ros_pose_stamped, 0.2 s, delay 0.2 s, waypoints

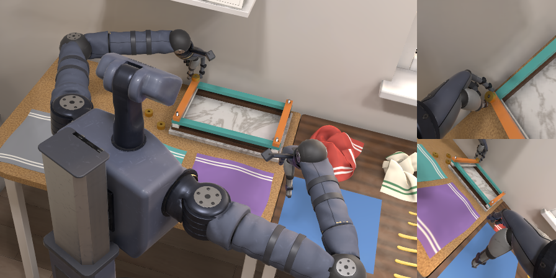R 405 -244 932, 0 0 -100, 74 67 0, 96, tips 15 -12 123, 21 106 124, 4 106 125, -13 107 122, -28 104 102. L 637 273 869, 1 0 -100, -97 -23 -1, 1, tips 0 -36 124, 30 -60 127, 7 -44 70, -10 -40 63, -21 -40 57. Base. Camera -675 -733 2144, 59 42 -69, 63 -77 8
right_pose: {position: {x: 0.4054, y: -0.2444, z: 0.9318}, orientation: {x: -0.408, y: -0.913, z: 0.000, w: 0.000}}
right_gripper: {position: 0.0960}
right_thumb: {thumb_x: 0.0149, thumb_y: -0.0120, thumb_z: 0.1231}
right_index: {index_x: 0.0211, index_y: 0.1056, index_z: 0.1242}
right_middle: {middle_x: 0.0040, middle_y: 0.1063, middle_z: 0.1253}
right_ring: {ring_x: -0.0125, ring_y: 0.1067, ring_z: 0.1216}
right_little: {little_x: -0.0281, little_y: 0.1044, little_z: 0.1022}
left_pose: {position: {x: 0.6365, y: 0.2728, z: 0.8688}, orientation: {x: -0.783, y: 0.622, z: -0.003, w: 0.002}}
left_gripper: {position: 0.0014}
left_thumb: {thumb_x: -0.0005, thumb_y: -0.0359, thumb_z: 0.1241}
left_index: {index_x: 0.0296, index_y: -0.0602, index_z: 0.1269}
left_middle: {middle_x: 0.0071, middle_y: -0.0443, middle_z: 0.0702}
left_ring: {ring_x: -0.0097, ring_y: -0.0402, ring_z: 0.0630}
left_little: {little_x: -0.0210, little_y: -0.0402, little_z: 0.0566}
base: {forward: 0.0000, left: 0.0000, turn_left: 0.000}

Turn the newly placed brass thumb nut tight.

right_pose: {position: {x: 0.4051, y: -0.2447, z: 0.9318}, orientation: {x: -0.408, y: -0.913, z: 0.000, w: 0.000}}
left_pose: {position: {x: 0.6358, y: 0.2708, z: 0.8689}, orientation: {x: -0.782, y: 0.623, z: -0.002, w: 0.001}}
left_gripper: {position: 0.0070}
left_thumb: {thumb_x: -0.0015, thumb_y: -0.0299, thumb_z: 0.1241}
left_index: {index_x: 0.0306, index_y: -0.0622, index_z: 0.1259}
left_middle: {middle_x: 0.0071, middle_y: -0.0443, middle_z: 0.0703}
left_little: {little_x: -0.0214, little_y: -0.0403, little_z: 0.0558}
base: {forward: 0.0007, left: 0.0000, turn_left: 0.000}
